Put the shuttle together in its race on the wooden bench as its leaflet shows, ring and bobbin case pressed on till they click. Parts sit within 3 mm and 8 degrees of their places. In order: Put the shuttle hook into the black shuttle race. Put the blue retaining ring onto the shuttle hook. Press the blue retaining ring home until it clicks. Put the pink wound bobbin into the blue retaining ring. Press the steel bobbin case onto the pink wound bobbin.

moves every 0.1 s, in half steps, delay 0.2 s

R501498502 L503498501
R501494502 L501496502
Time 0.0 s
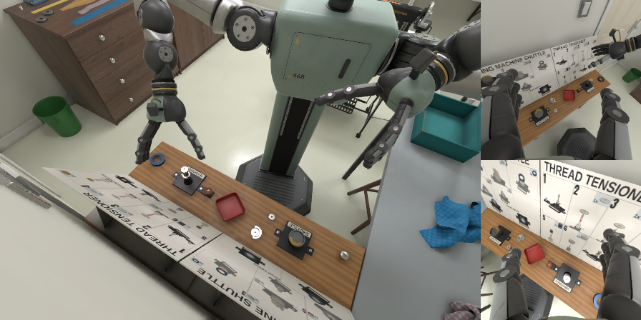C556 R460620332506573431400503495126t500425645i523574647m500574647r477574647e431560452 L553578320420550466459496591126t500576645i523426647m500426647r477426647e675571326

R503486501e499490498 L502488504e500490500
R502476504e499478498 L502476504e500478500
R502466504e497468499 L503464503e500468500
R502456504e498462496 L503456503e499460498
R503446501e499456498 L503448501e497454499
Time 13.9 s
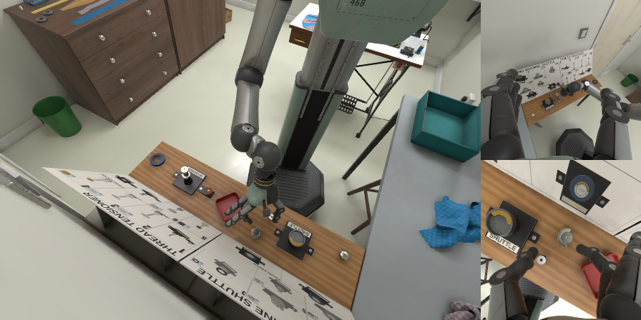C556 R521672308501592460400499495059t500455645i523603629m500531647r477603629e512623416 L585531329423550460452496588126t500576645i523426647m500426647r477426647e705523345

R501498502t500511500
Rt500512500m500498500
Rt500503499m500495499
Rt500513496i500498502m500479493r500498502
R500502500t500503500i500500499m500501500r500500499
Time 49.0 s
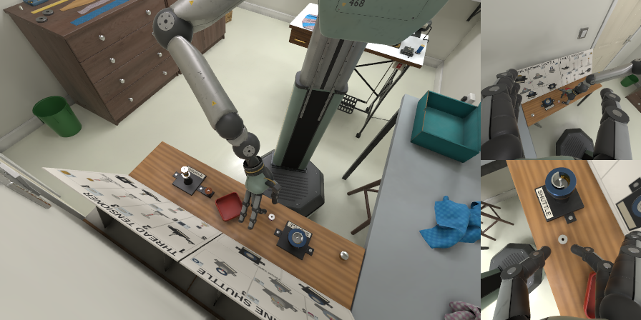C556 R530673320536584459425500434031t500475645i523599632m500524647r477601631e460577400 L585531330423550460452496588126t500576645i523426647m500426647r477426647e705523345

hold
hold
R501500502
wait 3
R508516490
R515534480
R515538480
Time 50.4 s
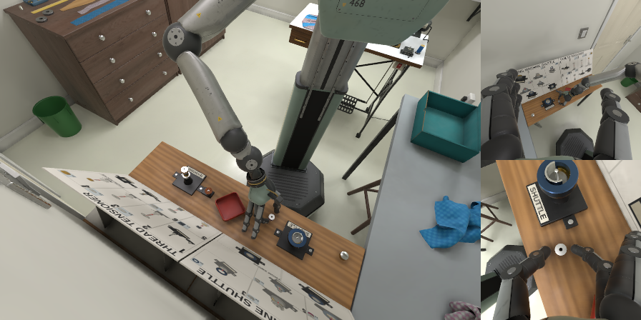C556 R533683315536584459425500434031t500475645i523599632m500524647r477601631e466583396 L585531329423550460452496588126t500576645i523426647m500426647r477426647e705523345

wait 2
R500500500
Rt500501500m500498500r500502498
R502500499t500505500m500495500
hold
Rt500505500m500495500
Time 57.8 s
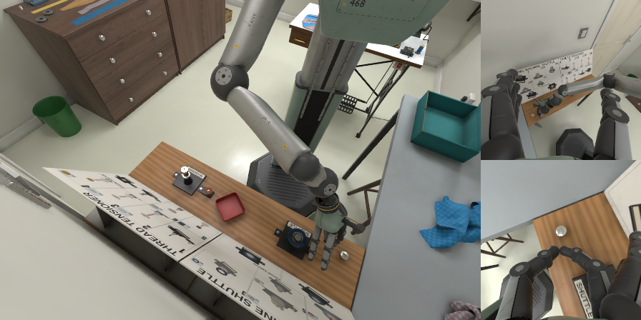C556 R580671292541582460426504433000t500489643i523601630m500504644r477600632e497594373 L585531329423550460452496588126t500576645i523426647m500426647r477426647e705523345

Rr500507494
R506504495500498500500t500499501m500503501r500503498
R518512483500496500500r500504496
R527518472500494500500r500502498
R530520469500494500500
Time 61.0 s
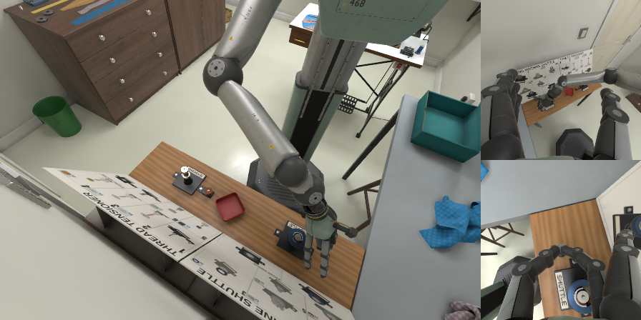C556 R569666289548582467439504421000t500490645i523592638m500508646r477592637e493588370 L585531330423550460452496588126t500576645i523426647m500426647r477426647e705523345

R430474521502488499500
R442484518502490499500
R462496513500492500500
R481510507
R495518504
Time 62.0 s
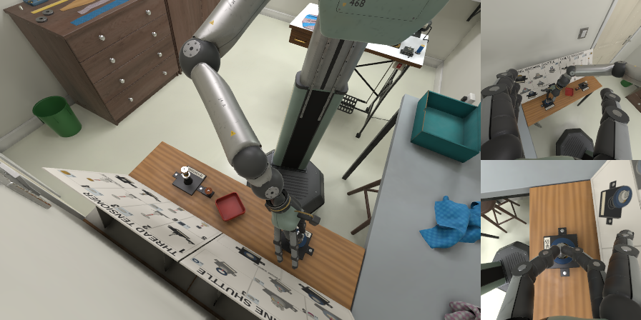C556 R549663295551582474449504414000t500490645i523591638m500508646r477592637e479582377 L585531329423550460452496588126t500576645i523426647m500426647r477426647e705523345

hold
R500500504
R500502504
R500506504
R502510504
R502512504
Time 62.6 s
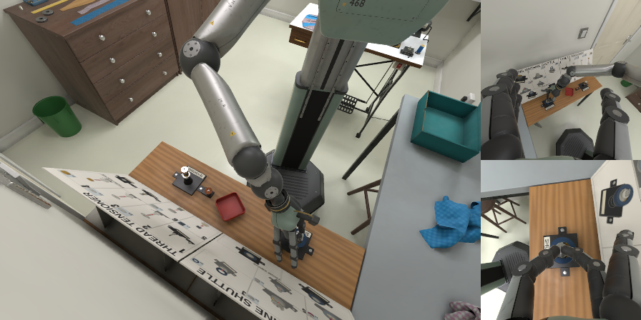C556 R549664295551582474449504414000t500490645i523592638m500508646r477592637e479582377 L585531329423550460452496588126t500576645i523426647m500426647r477426647e705523345

R501512502
R499514503
R499512503
R500512504
hold
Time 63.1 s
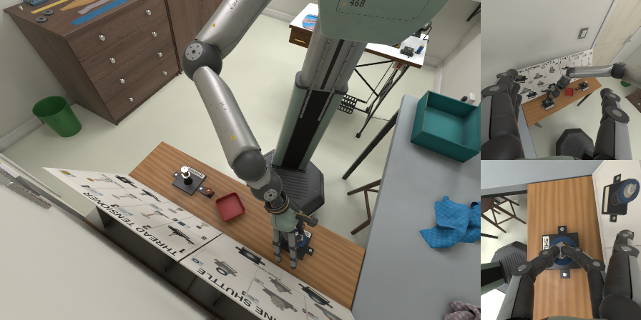C556 R549667295551582473449504414000t500489645i523592638m500507646r477592637e480584377 L585531330423550460452496588126t500576645i523426647m500426647r477426647e705523345

R500510504
hold
hold
R498502505
R500496504
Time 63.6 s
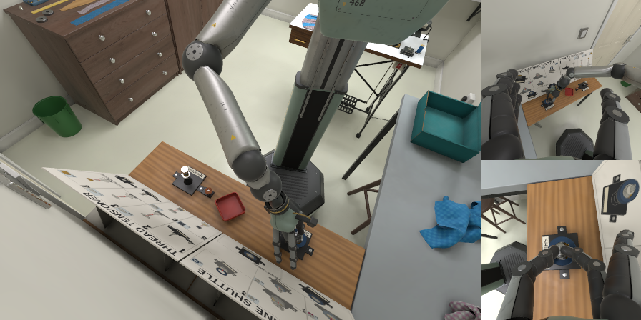C556 R549667295551581473449504414000t500489645i523592638m500507645r477592637e480584377 L585531330423550460452496588126t500576645i523426647m500426647r477426647e705523345

R502498504
R502502504
R501502506
R498502505
hold
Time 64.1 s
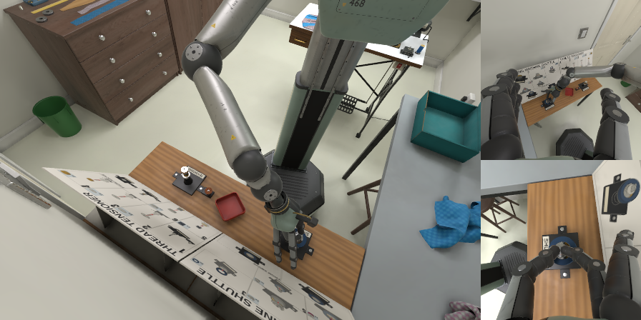C556 R549667295551582473449504414000t500489645i523592638m500507645r477592637e480584378 L585531329423550460452496588126t500576645i523426647m500426647r477426647e705523345

R497502503
R496502502
R498502501
R501502502
hold
R501506502
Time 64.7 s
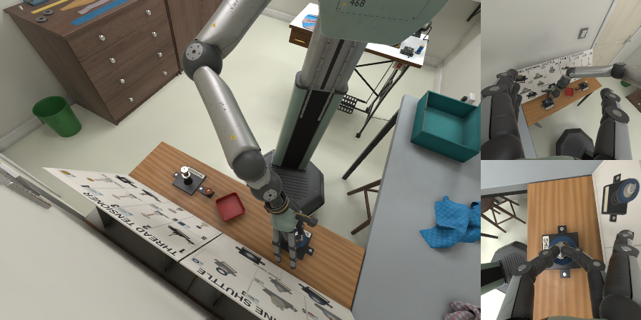C556 R549667295551582474449504414000t500490645i523591638m500507646r477592637e480584377 L585531330423550460452496588126t500576645i523426647m500426647r477426647e705523345

R500510504
R500510504
hold
hold
R500502504
R500496504
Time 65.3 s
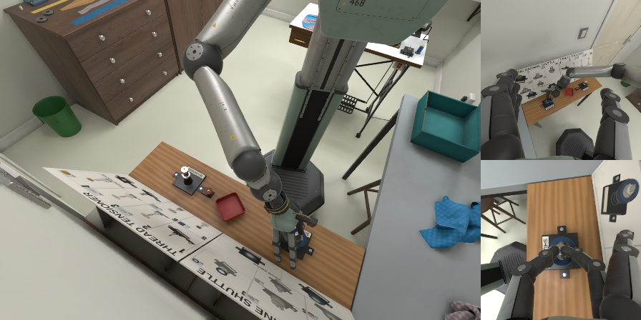C556 R549667295551581473449504414000t500489645i523591638m500507645r477592637e480584377 L585531330423550460452496588126t500576645i523426647m500426647r477426647e705523345

R502498504
R503502503
R503502505
R501502506
R498502505
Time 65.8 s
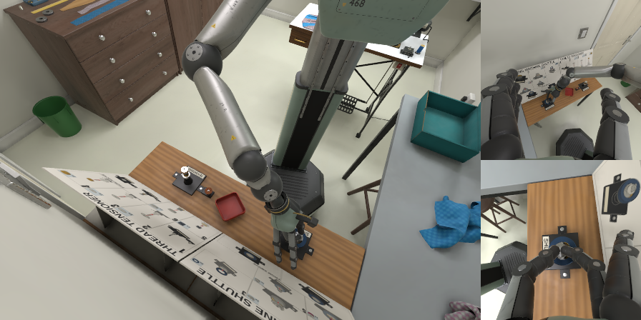C556 R549667295551582473449504414000t500489645i523592638m500507645r477592637e480584378 L585531329423550460452496588126t500576645i523426647m500426647r477426647e705523345

R497502503
R496500500
R497500499
R501500497
R504500498
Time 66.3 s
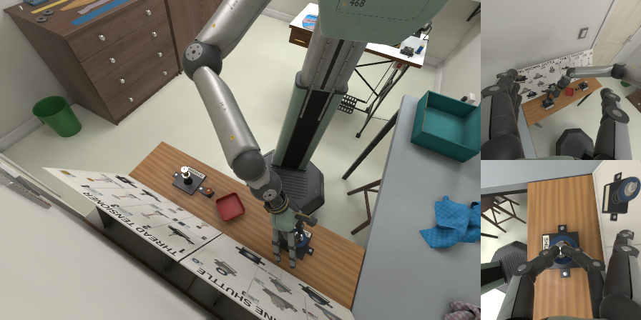C556 R549667295551582474449504414000t500490645i523592638m500507646r477592637e480584378 L585531330423550460452496588126t500576645i523426647m500426647r477426647e705523345

R503500501
R501504506e502496495
R501504506
hold
hold
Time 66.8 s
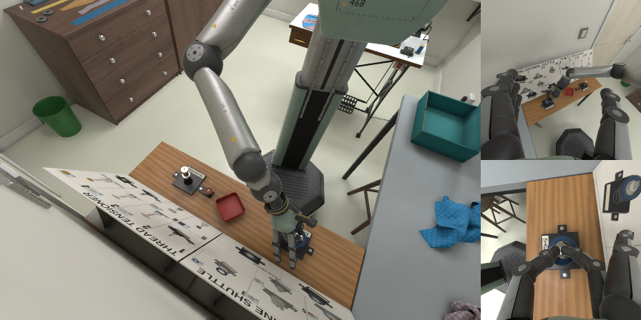C556 R549669295551582474449504414000t500490645i523592638m500507646r477592637e480584377 L585531329423550460452496588126t500576645i523426647m500426647r477426647e705523345

R501504502
R501510502
R501514502
R497518503
R498524505
R498528505
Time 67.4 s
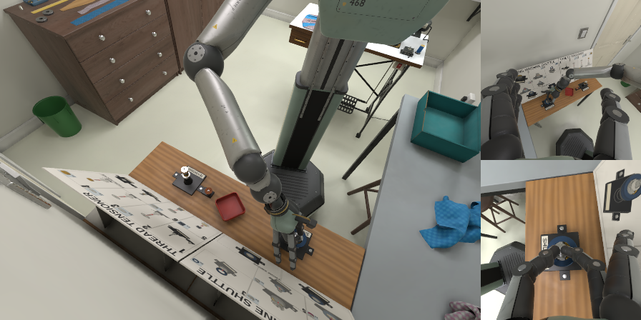C556 R549670295551581473449504414000t500489645i523592638m500507645r477592637e481585377 L585531330423550460452496588126t500576645i523426647m500426647r477426647e705523345

R499528507
R500524509
R500512509
R500502509
R500494509
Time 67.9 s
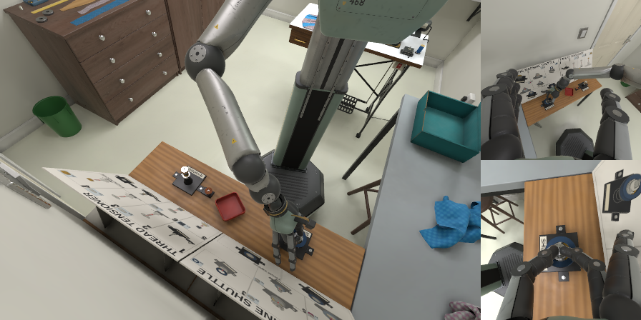C556 R549670294552581472449503414000t500488646i523592638m500505644r477592637e482585377 L585531330423550460452496588126t500576645i523426647m500426647r477426647e705523345

R499490507
R498486505
R499484503
Rt500503499m500495498r500499501
Rt500502499i500504497m500498499
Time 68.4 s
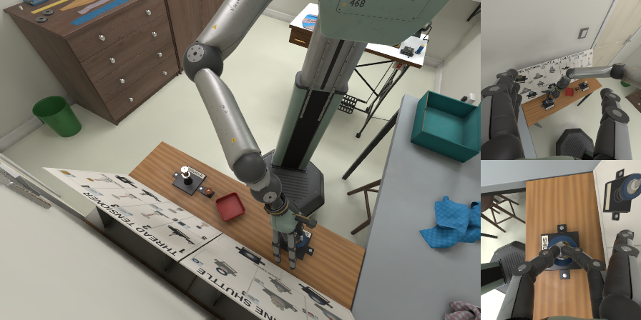C556 R549668295551582474449504414000t500491645i523592638m500507646r477592637e480584377 L585531329423550460452496588126t500576645i523426647m500426647r477426647e705523345

R501498502
hold
R499496503i500504497
R499490503t500493501i500504497m500507501r500503498
R498480505t500476502i500504497m500524502r500508494
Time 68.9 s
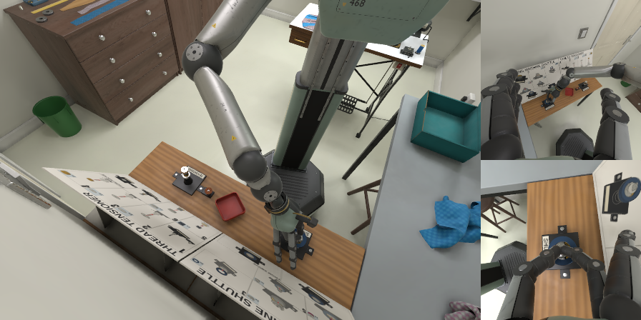C556 R549668295551582474449504414000t500492644i523593637m500507646r477591638e480584377 L585531329423550460452496588126t500576645i523426647m500426647r477426647e705523345

R491468513499502498500t500468501i500504497m500534501r500511492
R482456524497500495500t500470500i500504496m500529500r500509493
R475444536496500491500i500504496
R470436545495500489500i500504496e444474550
R467434548493500490500i500503498e444470555
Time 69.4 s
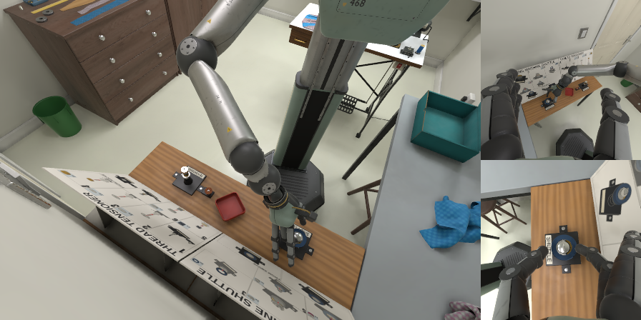C556 R547661297552581473449504414052t500466646i523597634m500536647r477601631e475582381 L585531329423550460452496588126t500576645i523426647m500426647r477426647e705523345

R468436546493500490500e450470554
R474444539496500491500i500504497
R480458529497498493500i500504496
R490476516
Ri500503497
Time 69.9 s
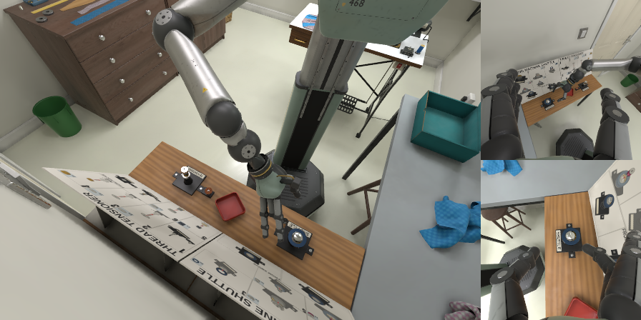C556 R539644309559574468449504414069t500456645i523599632m500543647r477602629e461574396 L585531330423550460452496588126t500576645i523426647m500426647r477426647e705523345

Ri500502498
hold
hold
hold
Ri500503498
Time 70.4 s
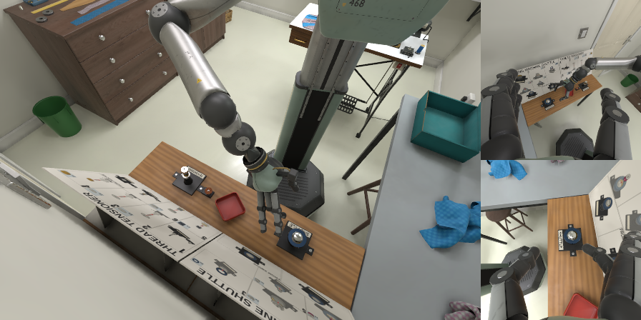C556 R538641310560573468450504414069t500456645i523598633m500543647r477602629e459573398 L585531329423550460452496588126t500576645i523426647m500426647r477426647e705523345

hold
Ri500504496
Ri500503497
hold
hold
hold
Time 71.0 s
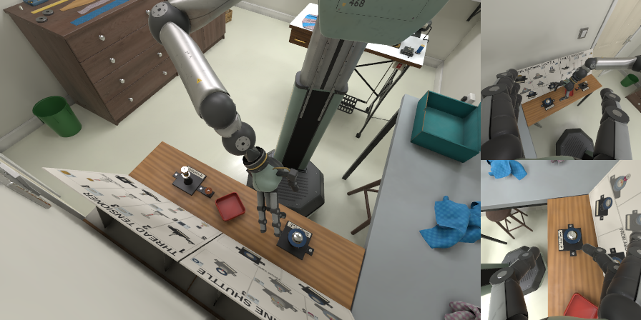C556 R538641310560573468450504414069t500456645i523602630m500543647r477602629e459573398 L585531329423550460452496588126t500576645i523426647m500426647r477426647e705523345

hold
hold
hold
hold
hold
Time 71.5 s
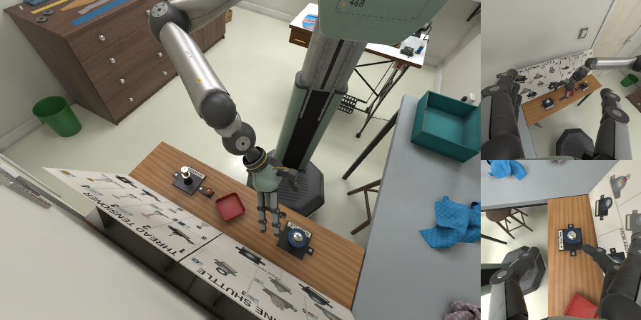C556 R538641310560573468450504414069t500456645i523602629m500543647r477602629e459573398 L585531330423550460452496588126t500576645i523426647m500426647r477426647e705523345

done
